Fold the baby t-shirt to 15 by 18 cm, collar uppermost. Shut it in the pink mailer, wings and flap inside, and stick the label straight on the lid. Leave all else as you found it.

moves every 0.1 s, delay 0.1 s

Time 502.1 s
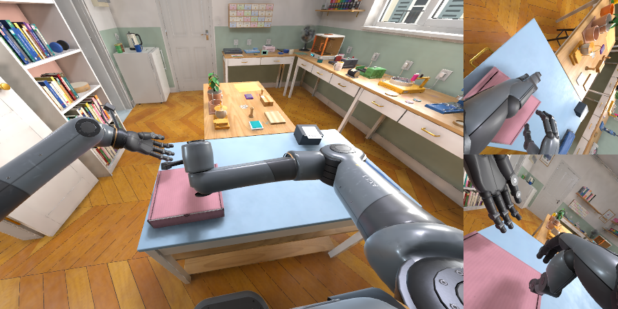C543 R476610355496598521487479597044t517517623i526577625m506578625r485578621e572574317 L449590362598505520513410459022t558397574i532371604m506347602r478356597e383574254 E491543

hold
hold
hold
hold
Re499505499
Re496521494
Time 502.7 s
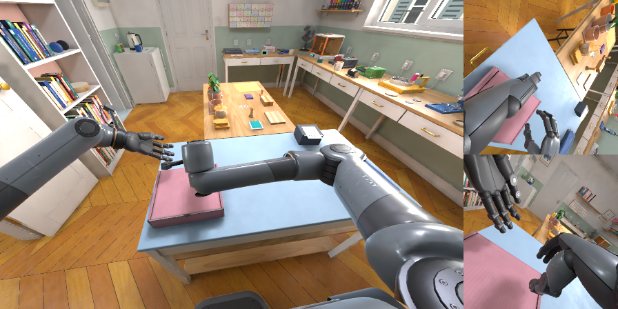C543 R476611355496598521487479597044t517517623i526577625m506578625r485578621e572574317 L449590362598505520513410459022t558397574i532371604m506347602r478356597e383574253 E491543

Re494537488
R500500500e491542484
Re488541481
R500499500e486539479
Re483537478
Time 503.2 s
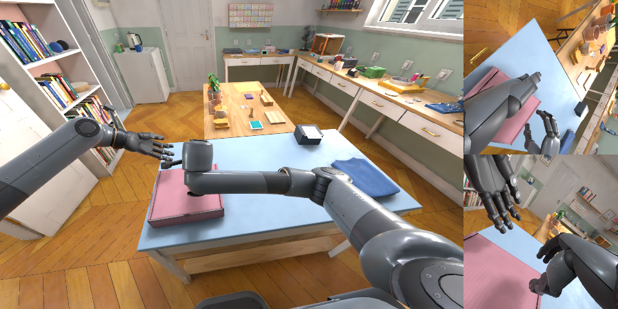C543 R475611355496598520487480597044t517517623i526577625m506578625r485578621e568591310 L449589362598505520513410459022t558397574i532371604m506347602r478356597e383574253 E491543

Re481535476
Re479532474
R503499501501500500500e483526476
R511498503503500500500e499515484
R520497505504501501500
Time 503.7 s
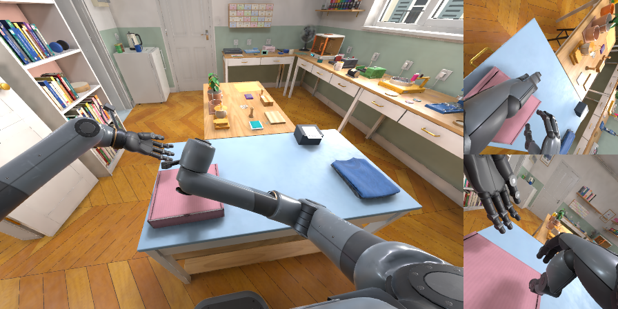C543 R476610355496598520487480597044t517517623i526577625m506578625r485578621e558609297 L449589362598505520513410459022t558397574i532371604m506347602r478356597e383574253 E491543

R526497507505501501500
R530497508506501500500
R531496508506501500500
R533496509506501501500
R536497510506501501500
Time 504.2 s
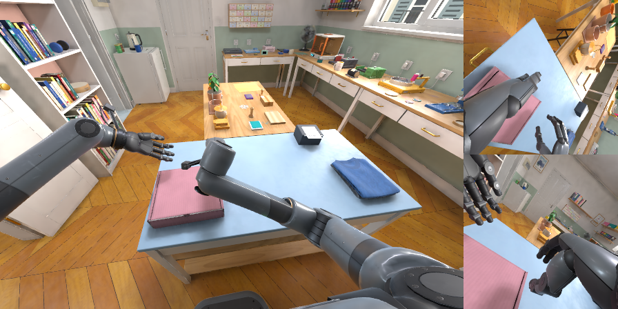C543 R490609359496595530489470595044t517517623i526577625m506578625r485578621e569612293 L449590362598505520513410459022t558397574i532371604m506347602r478356597e383574253 E491543

R539498511507501500500e536499487
R541498511508501500500e538497485
R543498512508501501500
R544499513508501501500
R545500513508501501500
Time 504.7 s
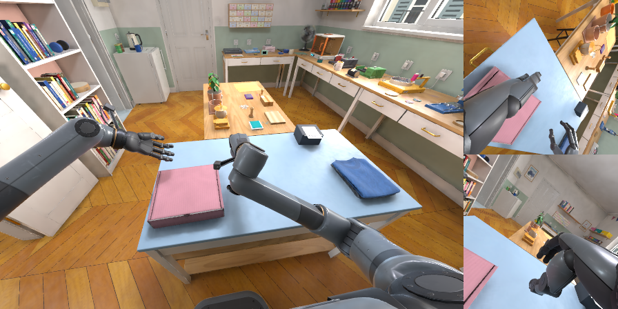C543 R511607366495590542491457590044t517517623i526577625m506578625r485578621e589611284 L449590362598505520513410459022t558397574i532371604m506347602r478356597e383574253 E491543

R546500514509501501500e534493473
R548500515509502501500e532491473
R549500515509502500500e528491472
R549501515509501500500e523493471
R549502516509501501500e518494473
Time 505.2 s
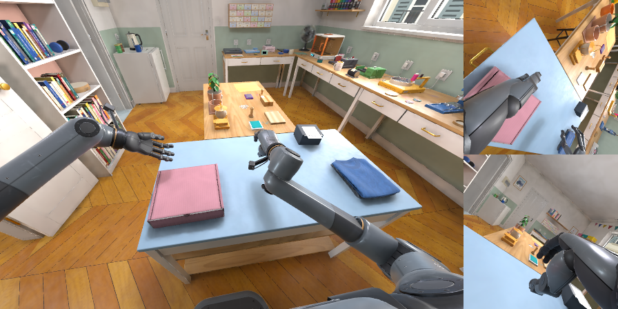C543 R534606373495583555493445583044t517517623i526577625m506578625r485578621e606607270 L449589362598505520513410459022t558397574i532371604m506347602r478356597e383574253 E491543

R549502517509502501500e513496476
R549504517507502500500
R548506517506501500500
R548508517506501501500
R547511517505502501500
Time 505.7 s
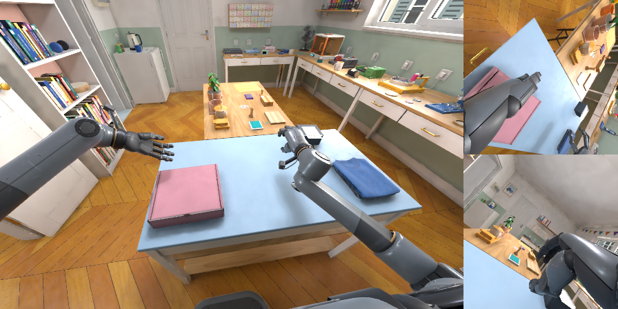C543 R563608383495573568495432573044t517517623i526577625m506578625r485578621e613605258 L449590362598505520513410459022t558397574i532371604m506347602r478356597e383574253 E491543

R545512517505502500500
R543513517505502500500
R541514516505501500500
R540513515505501500500
R538512514505501500500
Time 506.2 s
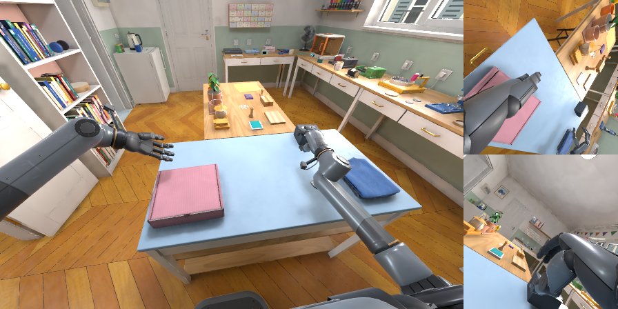C543 R588614393496567574497426567044t517517623i526577625m506578625r485578621e608611255 L449590362598505520513410459022t558397574i532371604m506347602r478356597e383574253 E491543

R535512513505501500500
R532512512504501500500
R530511511503501500500
R528511510503501500500
R526511509503501500500
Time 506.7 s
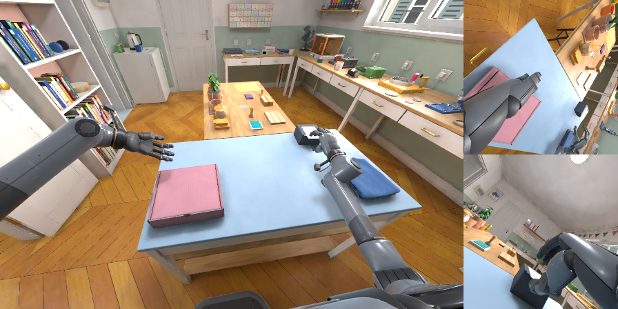C543 R605620399497561579497421561044t517517623i526577625m506578625r485578621e600616261 L449590362598505520513410459022t558397574i532371604m506347602r478356597e383574253 E491543

R522511508503500501500
R518508506502500500500
R510504503
hold
hold
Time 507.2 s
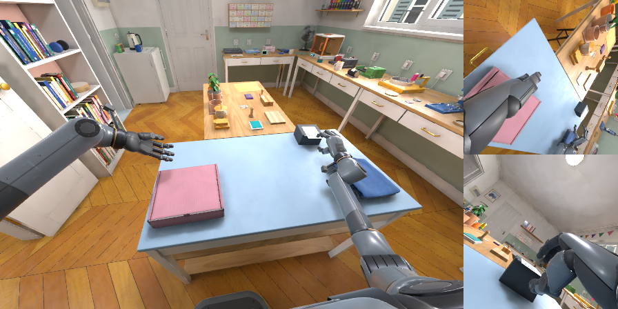C543 R618625403497557582498418557044t517517623i526577625m506578625r485578621e596616267 L449590362598505520513410459022t558397574i532371604m506347602r478356597e383574253 E491543

hold
R500501503t500501500i500499500m500499500r500498500
R501502505t500505500i500497500m500498500
R501502507500501500500t500501500i500499500
R501503508
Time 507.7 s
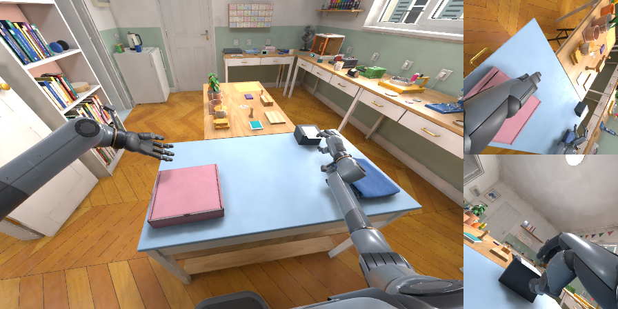C543 R618625405497557582498418557042t517518623i526576625m506577625r485576621e596616269 L449590362598505520513410459022t558397574i532371604m506347602r478356597e383574253 E491543

R501503509
R502504510
R502503510500501500500
R502503510
R501503509500501500500
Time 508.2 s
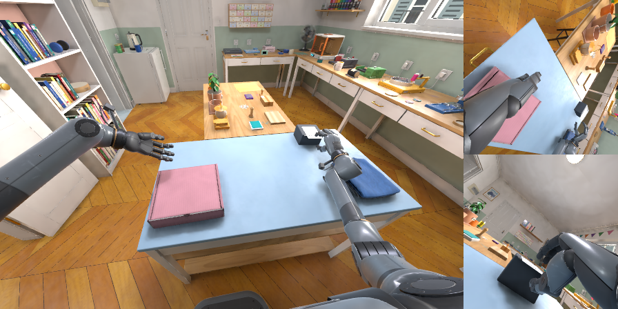C543 R619627410498557582499418557042t516518623i526576625m506576625r485576621e593614275 L449590362598505520513410459022t558397574i532371604m506347602r478356597e383574253 E491543

R501502509
R501502507
R501501506
R501502503
hold
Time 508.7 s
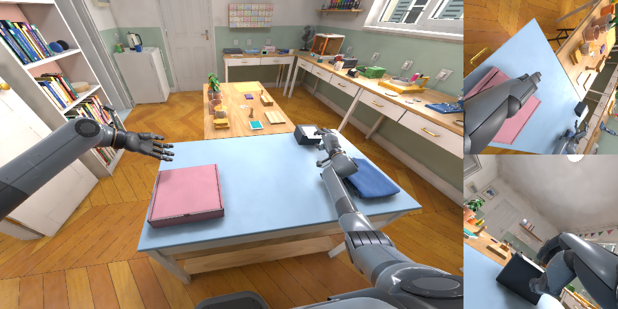C543 R619629414499557582499418557042t516518623i526576625m506576625r485576621e591613280 L449590362598505520513410459022t558397574i532371604m506347602r478356597e383574253 E491543

hold
hold
hold
R500500502t500502500i500497500m500497500r500498500
R500499506500501500500t500504500i500495500m500495500r500495500
R500499508t500504500m500495500
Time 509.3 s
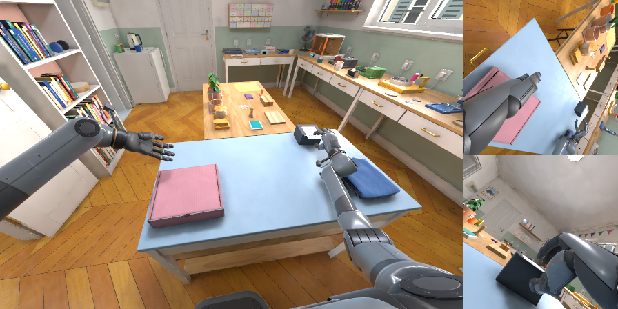C543 R619629415499557582499418557040t517518623i526574625m506574625r485575621e591612281 L449589362598505520513410459022t558397574i532371604m506347602r478356597e383574253 E491543

R500499509t500504500i500495500m500495500r500495500
R500499510t500504500i500495500m500495500r500495500
R500499510t500504500i500495500m500495500r500495500
R500500508t500504500i500495500m500495500r500495500
R500500506t500504500i500495500m500495500r500495500
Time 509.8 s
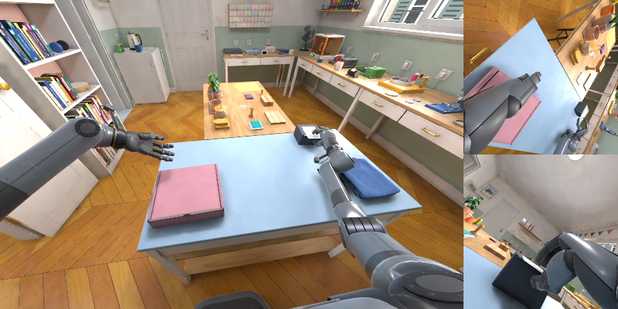C543 R619629420500557582500418557026t517524624i525567625m506566625r486567621e589609287 L449590362598505520513410459022t558397574i532371604m506347602r478356597e383574253 E491543

R500499504t500504500i500495500m500495500r500495500
Rt500504500i500495500m500494500r500495500
Rt500505500i500495500m500494500r500495500
Rt500505500i499495500m500494500r500495500
Rt500505500i499494500m500494500r500495500
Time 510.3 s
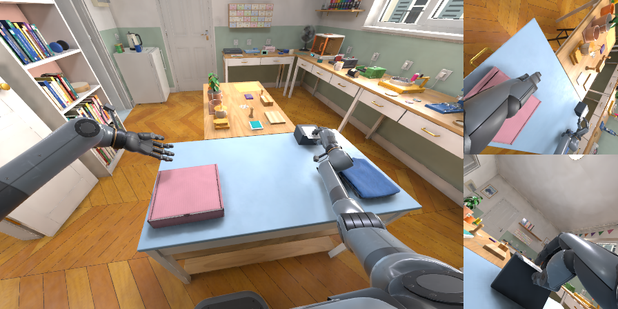C543 R619629422500557582500418557012t517531624i525559625m506558625r486559621e588607290 L449590362598505520513410459022t558397574i532371604m506347602r478356597e383574253 E491543

Rt500505500i499494500m500494500r500495500
Rt500505500i499494500m500499500r500495500
Rt500505500r500496500
Rt500502500i500497499m500497499r500496500
Rt501506498i500494497m500494498r500495500
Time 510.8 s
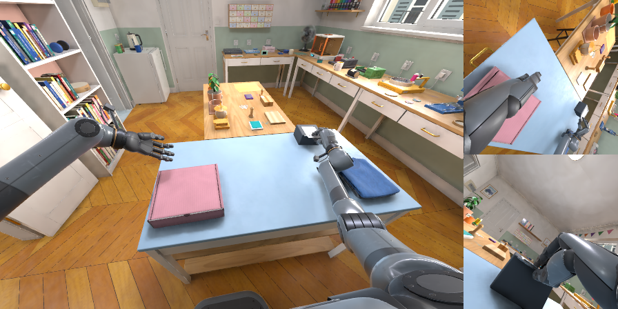C543 R619628422500557582500418557003t516535624i524554626m506555626r487553621e588607290 L449589362598505520513410459022t558397574i532371604m506347602r478356597e383574254 E491543

Rt502512496i499491496m500493497r500498499
Rt502516494i499489496m500493497r500497499
Ri499490496r500496498
Rm500493497r500497499
Ri499490496
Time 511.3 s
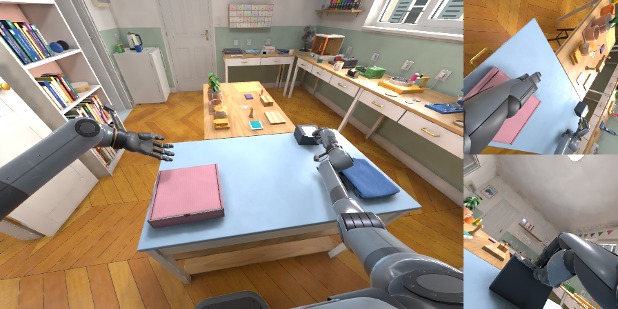C543 R619628422500557582499418557000t517538623i524552625m506553625r487551621e588607290 L449589362598505520513410459022t558397574i532371604m506347602r478356597e383574253 E491543

R501502499
R500499499
R500496499r500497498
R500494499
R500491498e501502498
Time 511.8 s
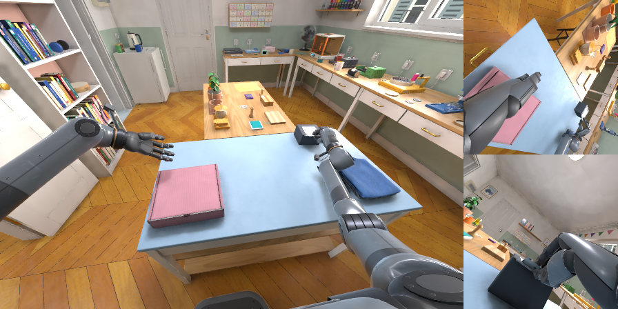C543 R619627422500557582500418557000t516538623i524551625m506552625r487551621e589607289 L449590362598505520513410459022t558397574i532371604m506347602r478356597e383574253 E491543

R500490498
R500490501r500501500
R500490503
R500491504
R500492503
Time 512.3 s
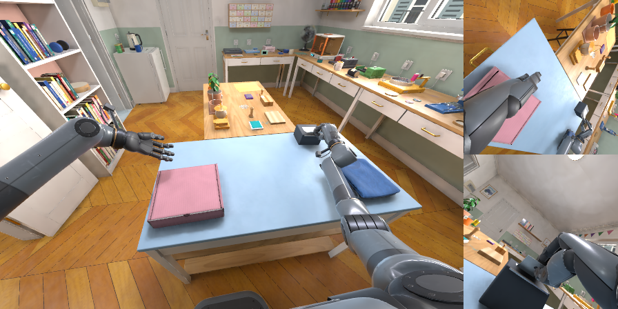C543 R619622422500557582500418557000t517539622i524551625m506552625r487550620e590607288 L449589362598505520513410459022t558397574i532371604m506347602r478356597e383574253 E491543

R500493503
R500494503
hold
hold
hold
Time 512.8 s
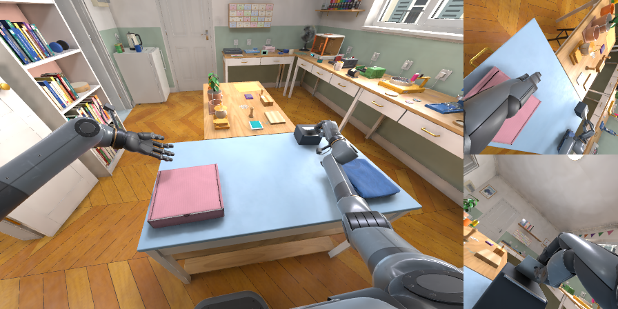C543 R620619424500557582500418557000t517539622i524551625m506552625r487550620e591606290 L449589362598505520513410459022t558397574i532371604m506347602r478356597e383574253 E491543

hold
R500495501
R500491502
R500487502
R500485501
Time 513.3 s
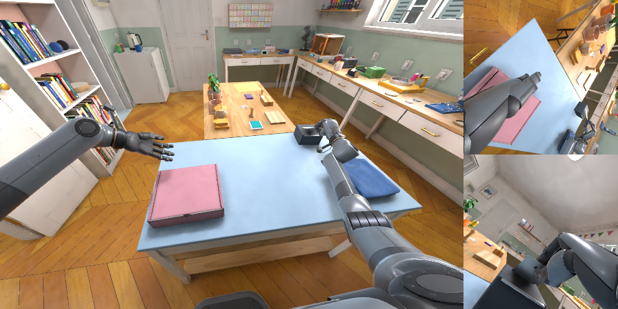C543 R620616424500557582500418557000t517539622i524551625m506552625r487550620e592605290 L449589362598505520513410459022t558397574i532371604m506347602r478356597e383574253 E491543

R500484501
R500483500
R499483499
R497482497
R495483495
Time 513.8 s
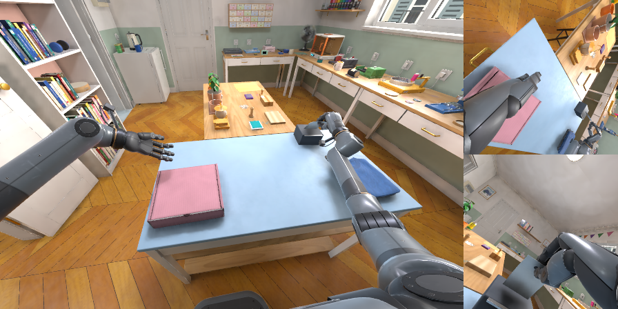C543 R619607424500557582500418557000t517539622i524551625m506552625r487550620e596603288 L449589362598505520513410459022t558397574i532371604m506347602r478356597e383574253 E491543

R494484493
R494485493
R493487493
R494489493
R495492493
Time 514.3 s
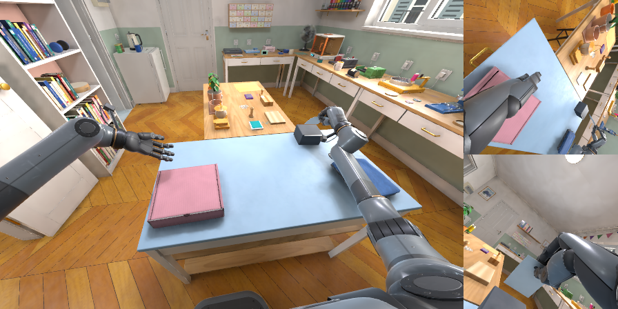C543 R616599421500557582500418557000t517539622i524551625m506552625r487550620e602603283 L449589362598505520513410459022t558397574i532371604m506347602r478356597e383574253 E491543

R497495496
hold
Rt502511496
hold
R499499499 L500500499
R493499496 L499500497502503501500
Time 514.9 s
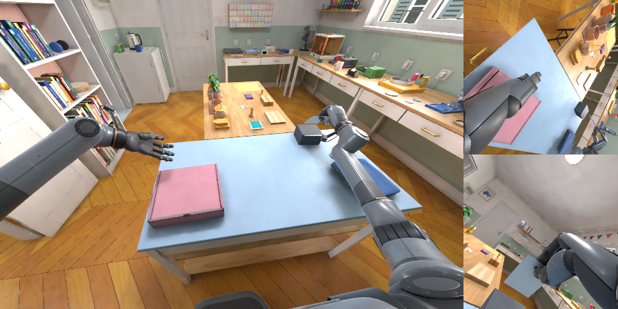C543 R615598419500557582500418557000t517539622i524551625m506552625r487550620e604602281 L449589362598505520513410459022t558397574i532371604m506347602r478356597e383574253 E491543

R487498492 L498501494503505502500
R483498490500499500500 L498501493504506503500
R482498489 L498501493505507504500
R481498489 L498502492505508504500
R479498488500499500500 L498502492505509504500
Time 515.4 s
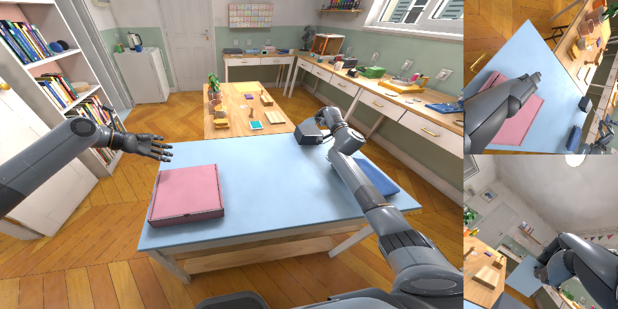C543 R607597415499557582499418557000t517539622i524551625m506552625r487550620e606604276 L448590359599509510513413452022t558397574i532371604m506347602r478356597e383574252 E491543

R477498487 L497502492506509504500
R476498487500499500500 L497502492506509504500
R475498486 L497502491506510505500
R474498485500499500500 L497502491507511505500
R473498485501498501500 L496502491507511505500
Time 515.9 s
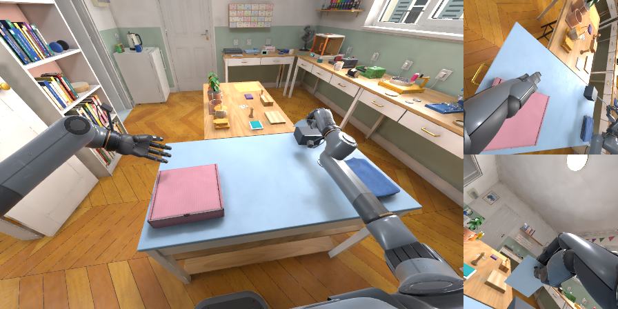C543 R595596408498557582498418557000t517539622i524551625m506552625r487550620e607606270 L447592354599516495510419442022t558397574i532371604m506347602r478356597e383575252 E491543

R471498484e500504490 L496503491507511505500
R470498483500499500500e502502490 L496502491507512506500
R469499483e500504491 L496503491507512506500
R468499482500499500500e498505492 L495503492508513506500
R467499482500498500500 L495503492508513506500
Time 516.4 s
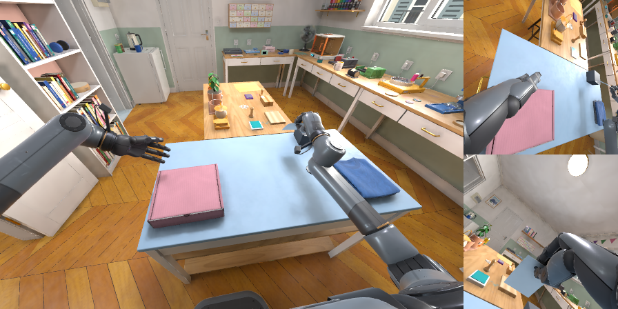C543 R577595398496557582498418557000t517539622i524551625m506552625r487550620e607609264 L444594348592530475503430429022t558397574i532371604m506347602r478356597e383575252 E491543

R467498482 L495503492508513506500
R466499481500498500500 L495503492508514506500
R465499481 L495503493509514506500
R465499481501499500500e492508496 L495503494509514507500
R464499480501499500500 L494504494509514507500
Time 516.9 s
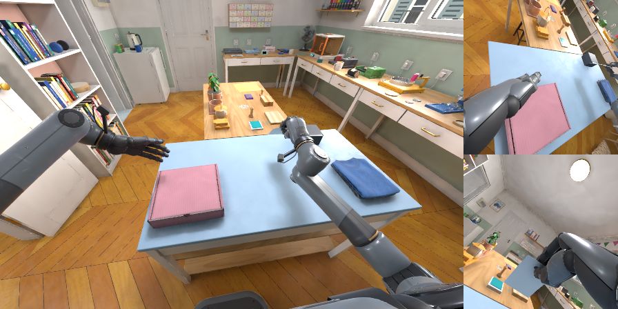C543 R559594388494557582496417556000t517539622i524551625m506552625r487550620e604613261 L441596343579545458491442419022t558397574i532371604m506347602r478356597e384575254 E491543

R464500480500498500500 L494504494509514507500
R464500480500498500500 L494504494509514507500
R463500480t501510497i499490496e489508500 L493503495509514507500
R463500480500499500500 L493503495509515507500
R463500481500498500500 L493504496509515507500
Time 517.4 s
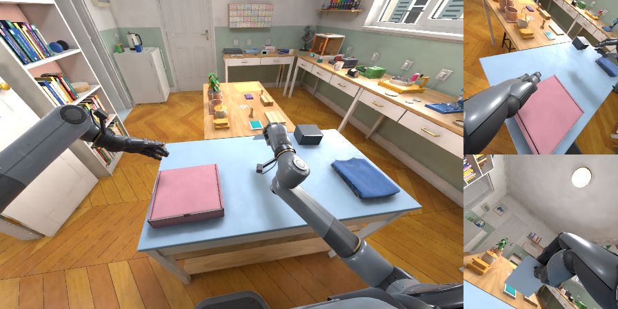C543 R539594377492556583495417556000t516539623i524551625m506551625r487550620e599617260 L437599340559563449475453415022t558397574i532371604m506347602r478356597e384575256 E491543

R463500481 L493504497508514507500
R464501481500498500500e483508502 L493504497508514506500
R464501481e484507502 L492504497509514506500
R464502481500499500500e482508502 L492504498509514507500
R464502482500498500500e480508502 L492504499509514507500
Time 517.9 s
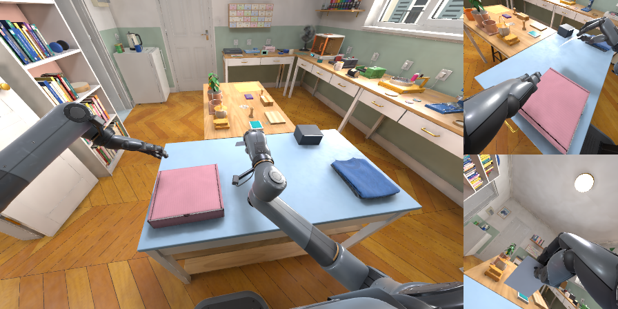C543 R519595367490556583493417555000t516539623i524550625m506551625r487550620e589622260 L432602338536577447458463417022t558397574i532371604m506347602r478356597e385574257 E491543

R465502483e480508502 L492505499508514506500
R466503483e480507502 L492505500508513506500
R466503483501499500500e481506502 L492504500508513506500
R467502483501498500500 L492504500508512506500
R468503484 L492504501508512506500
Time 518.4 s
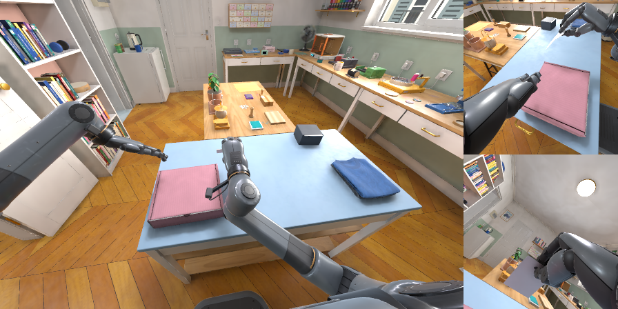C543 R499596357489555583492416554000t516539623i524550625m506551625r487550620e578626262 L426604338513588454441469425022t558397574i532371604m506347602r478356597e385574258 E491543

R469503484 L492504502508512506500
R470503485500499500500 L492504502507512506500
R471503486500498500500 L492504502507511505500
R473503487e489499510 L492504502507510505500
R474503487500499500500e493495518 L492504502506510505500
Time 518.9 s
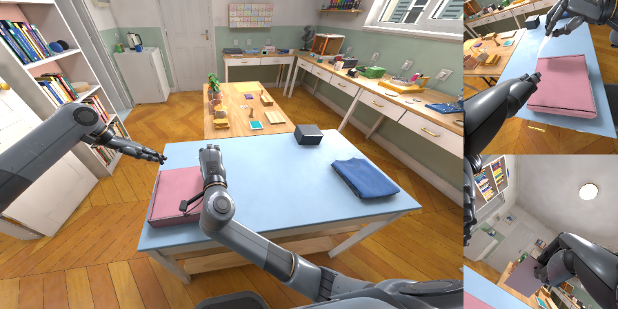C543 R483598349487555583491416554000t516539623i524550625m506551625r487550620e567628262 L421607340494594466429472436022t558397574i532371604m506347602r478356597e385573258 E491543

R475503488500499500500e493494520 L493504502506510505500
R477503489e492495518 L493504503506509504500
R478503489500499500500e489497511 L493504502505508504500
R479503489500498500500 L493503502505508504500
R480503490 L494503502505507503500
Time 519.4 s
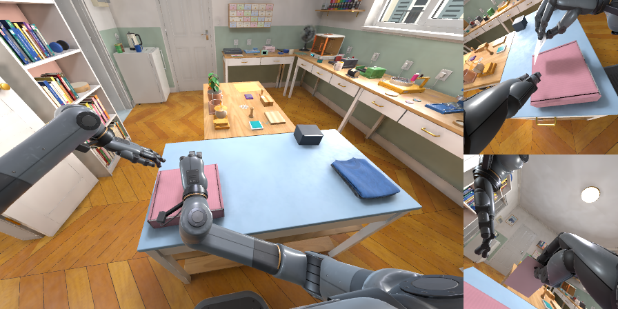C543 R470600342486554583490416554000t516539623i524550625m506551625r487550620e562626270 L416609341481596478421471446022t558397574i532371604m506347602r478356597e384573257 E491543

R482502491 L495503503504507503500
R485502493 L495502503503506503500
R491502496 L497501501502503502500
L499500500501501501500
hold
